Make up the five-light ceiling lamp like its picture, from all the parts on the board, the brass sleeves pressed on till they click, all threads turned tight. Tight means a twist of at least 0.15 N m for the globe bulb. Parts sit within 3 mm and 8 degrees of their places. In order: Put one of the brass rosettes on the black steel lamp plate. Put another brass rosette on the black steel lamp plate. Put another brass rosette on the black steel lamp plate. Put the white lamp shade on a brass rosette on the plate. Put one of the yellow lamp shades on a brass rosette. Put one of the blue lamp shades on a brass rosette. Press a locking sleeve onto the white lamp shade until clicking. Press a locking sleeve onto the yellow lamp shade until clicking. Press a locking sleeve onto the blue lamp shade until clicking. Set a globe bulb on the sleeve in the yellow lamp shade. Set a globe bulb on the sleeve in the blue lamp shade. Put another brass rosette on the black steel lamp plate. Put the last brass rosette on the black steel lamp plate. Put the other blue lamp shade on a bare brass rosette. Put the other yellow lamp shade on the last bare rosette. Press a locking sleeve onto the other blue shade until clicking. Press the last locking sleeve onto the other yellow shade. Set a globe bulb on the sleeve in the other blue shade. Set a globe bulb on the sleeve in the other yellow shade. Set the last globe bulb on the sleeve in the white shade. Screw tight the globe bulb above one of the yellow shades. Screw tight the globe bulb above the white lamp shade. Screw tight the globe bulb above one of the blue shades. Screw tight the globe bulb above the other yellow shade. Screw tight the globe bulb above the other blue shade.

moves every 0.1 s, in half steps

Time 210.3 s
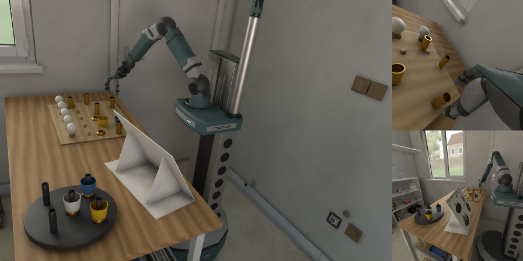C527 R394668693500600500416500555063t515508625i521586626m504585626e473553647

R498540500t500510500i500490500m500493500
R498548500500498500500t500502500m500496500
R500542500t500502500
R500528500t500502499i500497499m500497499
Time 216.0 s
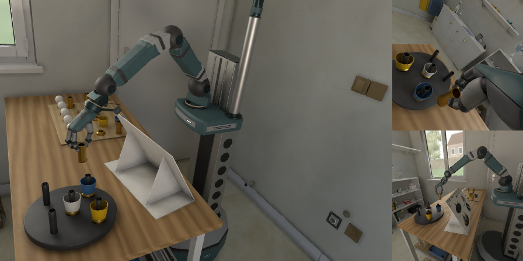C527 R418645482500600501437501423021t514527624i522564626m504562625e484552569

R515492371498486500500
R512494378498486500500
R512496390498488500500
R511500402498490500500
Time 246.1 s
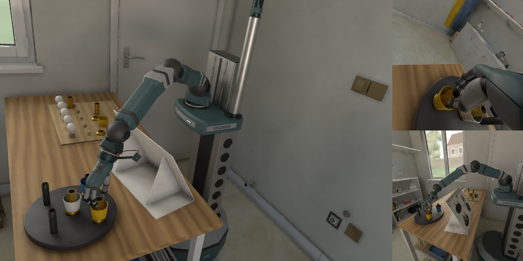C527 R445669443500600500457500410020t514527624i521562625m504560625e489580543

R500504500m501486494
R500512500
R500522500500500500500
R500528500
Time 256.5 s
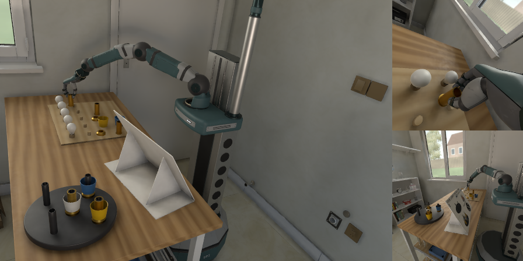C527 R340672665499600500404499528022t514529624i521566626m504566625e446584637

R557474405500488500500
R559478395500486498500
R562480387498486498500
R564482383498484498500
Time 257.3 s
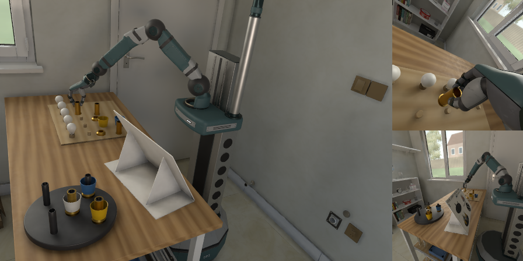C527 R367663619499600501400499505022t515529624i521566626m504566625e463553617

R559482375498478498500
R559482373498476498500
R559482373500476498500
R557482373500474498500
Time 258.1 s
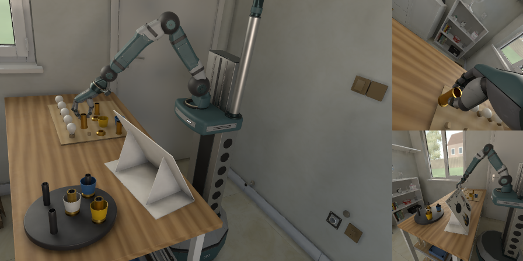C527 R392656568500600500405500469022t515529624i521566626m504566625e479542600

R555482369500472498500
R553482367500472498500
R553480367498472500500
R553480369498472500500
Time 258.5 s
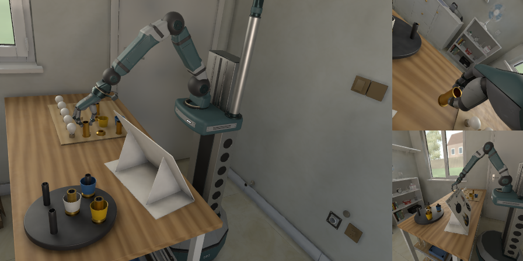C527 R403652542500600501413500450022t515529624i521566626m504566625e484541592

R553480367498474500500
R551480366498474498500
R549480364500474498500
R549482366500476500500
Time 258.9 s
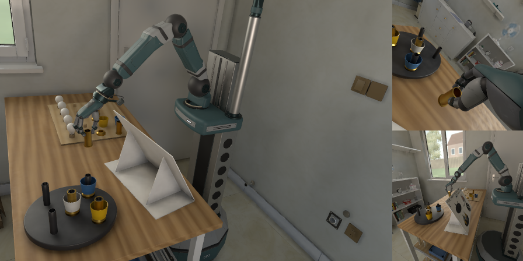C527 R414648515500600501425501434022t515529624i521566626m504566625e487543583

R547482368498478500500
R543484374498480500500
R538486382498482500500
R534490392498484500500
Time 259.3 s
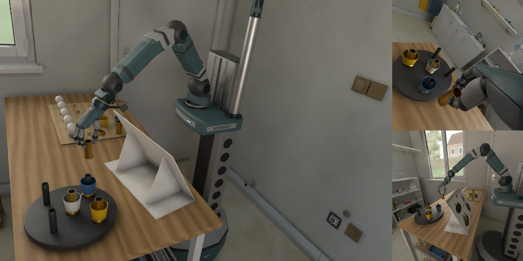C527 R423644490500600501436501423022t515529624i521566626m504566625e488548572

R529494405500486500500
R520500429500490500500
R512506457498494500500
R507504480
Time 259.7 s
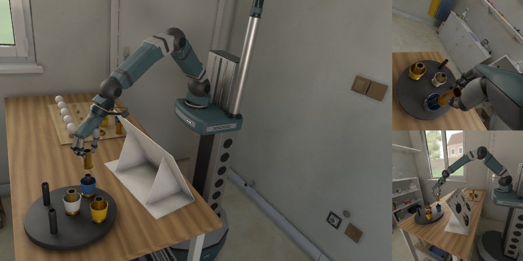C527 R427644475500600501442501419022t515529624i521566626m504566625e487554565

hold
hold
R500500500
R500502500
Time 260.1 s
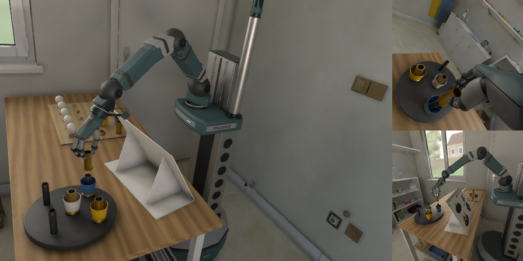C527 R428645474500600500442500419022t515529624i521566626m504566625e487554564

R498512502
R498522502498500500500
R498530500
R498534500
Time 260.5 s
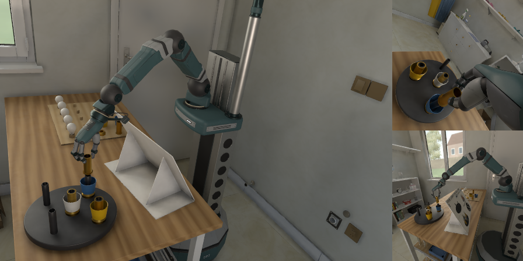C527 R427650474500600500442500419022t515529624i521566626m504566625e487555563

R498534502500500500500
R498532502
R500542502
R500554502
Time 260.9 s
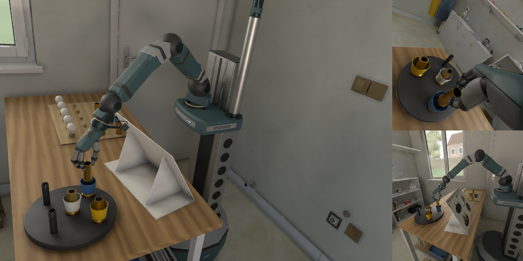C527 R427658474500600500442500419022t515529624i521566626m504566625e485559561

R500558502
R502554502
R502540502
R500526502
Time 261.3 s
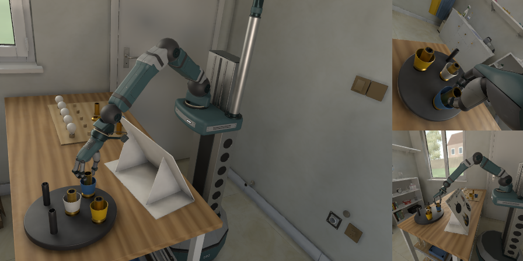C527 R427668474500600500442500419022t515529624i521566626m504566625e483563558

R500512502
R500504500
R500500500
hold
Rt502519495i500486496m500494498
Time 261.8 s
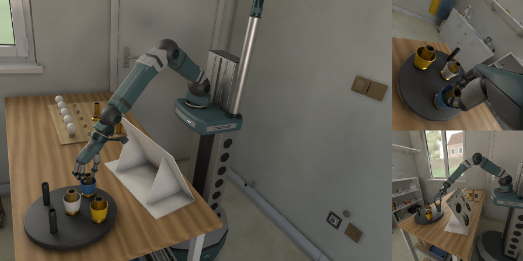C527 R427670474500600500442500419022t515529624i521566626m504566625e482564558

Rt504531488i499478492m501490496
R500500500t505541480i499471487m501486494
hold
Rt505538482i500473489
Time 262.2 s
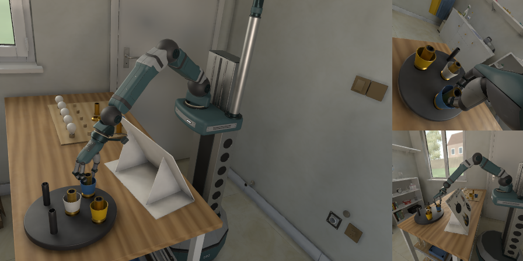C527 R427670474500600500442500419020t515530624i518565625m504565625e482564557

R498502502t505539482i502472489
R498504502t505541480i503471488
R498510502t503541480
R498518502
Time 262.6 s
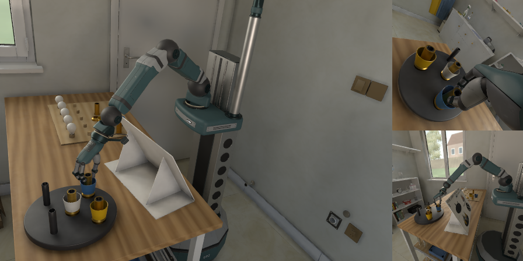C527 R427670474500600499442499419020t517530625i516565625m504564624e482565557

R498526502
R500532502
R500532504t503541479
hold
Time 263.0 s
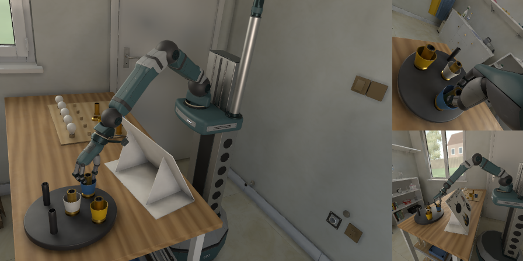C527 R427671474499600499442498419018t520530624i516564625m504563623e482566557

hold
hold
R500514504t499535484i504477491m501491497
R500504504t498528489i504481494m501493499
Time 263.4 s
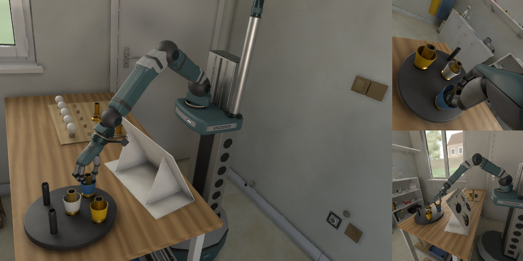C527 R427671474499600499442499419018t521531624i518564625m504563623e482566557

R500496504t497523492i502484495m501495499
R498488504t496515496i498491498m500497500
R498488504t496513496i498492497
Ri499491497
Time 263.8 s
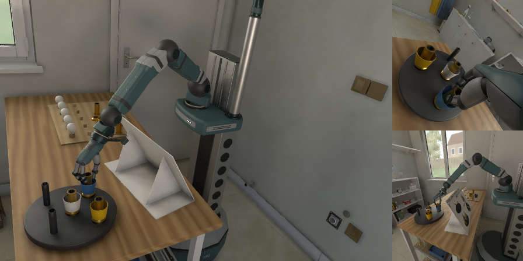C527 R427670474500600500442500419019t521531625i521564626m504565625e482565557

R498496502
hold
hold
R498500502t498513496
R498504502
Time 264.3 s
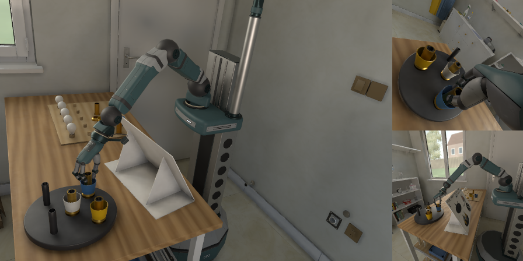C527 R427670474500600500442500419019t521531624i521564625m503565625e482564557

R498506502
R498508502
Rm501495498
hold
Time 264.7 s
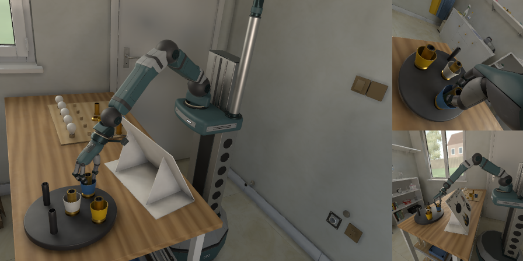C527 R427671474500600500442500419019t521531624i521564625m504565625e482565557

hold
Rt499507499i500495499m500498500
Rt499500500i500500501m499500500
Rt500498500i500502500m500502500
Rt500496500i500504500m500504500
Ri500504499m500505500
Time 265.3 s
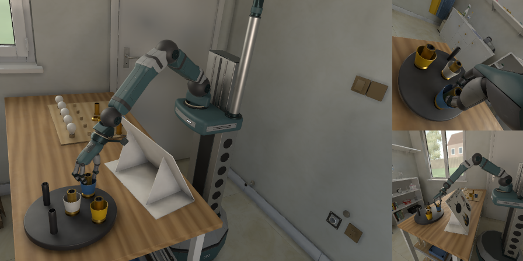C527 R427671474500600500442500419025t522527625i521567626m504568625e482565557

Rt499497500m500503500
Rt498497500m500501500
Rt496498500i500501500
R500496500t496498499
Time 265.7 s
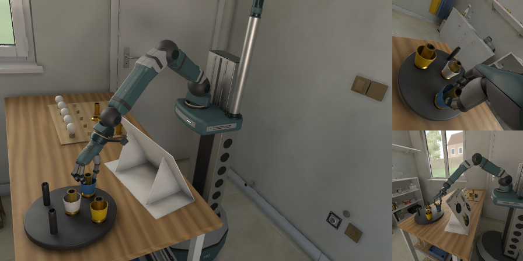C527 R427671474500600500442500419030t519525625i521569625m503570625e482565557

R500488500t496499499
R500480500t497499500
R498472500
R498470500
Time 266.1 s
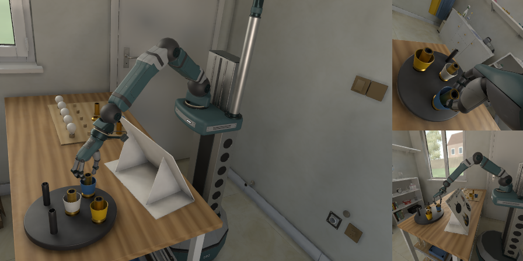C527 R427666474500600500442500419031t515523624i521569625m503570625e483563558

R498474500
R500484500
R500494500
hold
hold
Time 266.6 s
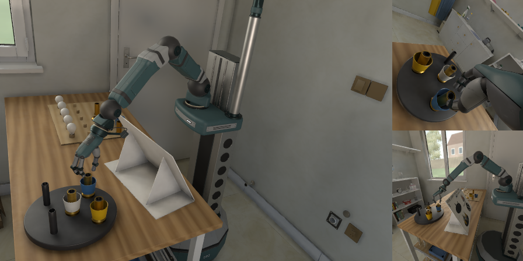C527 R427663474500600500442500419031t515523625i521569625m503570625e483562559

Rt500506500i500496500m501496501
hold
Ri500495500m500495500
Rt500505500i500495500m500494500
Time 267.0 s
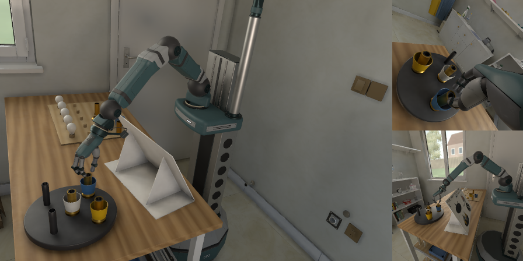C527 R427663474500600500442500419021t515529625i521565625m504565625e483562559

Rt500504500i500495500
Rt500503499i500498499m500499499
Rt500507498i500495499m500497499
Rt500502500i500499500m500498500
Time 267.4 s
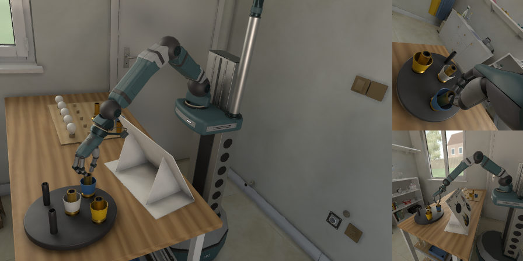C527 R427664474500600500442500419011t516535623i521560625m504561625e483562559

Rt500505499i500497500m500497500
Rt501508498i500495499m500497499
Rt500497500i500501500m500501500
R500506500i500503501
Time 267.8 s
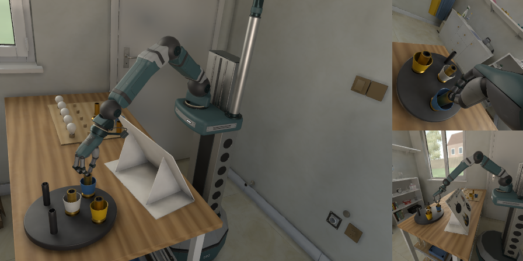C527 R427664474500600500442500419006t516537623i521558624m504559625e483562559

R500514500t499493502
R500520500
R500522500
R500528502
